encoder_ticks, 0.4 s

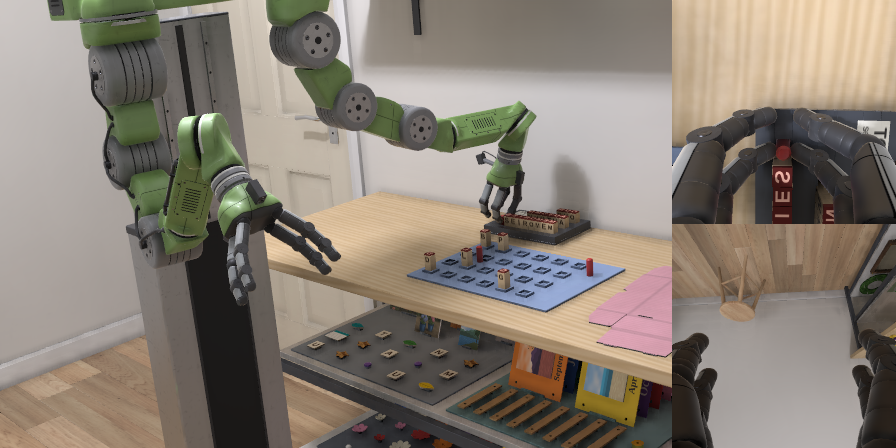R joints 8 -11 40 109 148 114 47, 566 -239 1083, 71 0 -71, 0 100 0, 126, tips 18 -74 147, 18 74 147, -18 74 147, -18 -74 147. L joints 81 28 24 37 127 113 -25, 89 728 846, -29 -2 -96, -7 100 0, 14, tips 18 15 146, 18 -14 146, -18 -14 146, -18 14 146. Torso joints 766. Base. Camera 1615 -940 1518, -76 58 -28, 63 77 -10
2137,1920,2508,3288,3727,3351,2581,126,18,-74,147,18,74,147,-18,74,147,-18,-74,147,2974,2371,2319,2467,3489,3331,1767,14,18,15,146,18,-14,146,-18,-14,146,-18,14,146,766,0,0,2048

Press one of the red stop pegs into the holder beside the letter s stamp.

2138,1920,2508,3288,3729,3351,2581,126,18,-74,147,18,74,147,-18,74,147,-18,-74,147,2975,2361,2334,2473,3481,3348,1754,9,18,14,145,18,-12,145,-18,-8,145,-18,9,145,766,0,0,2048
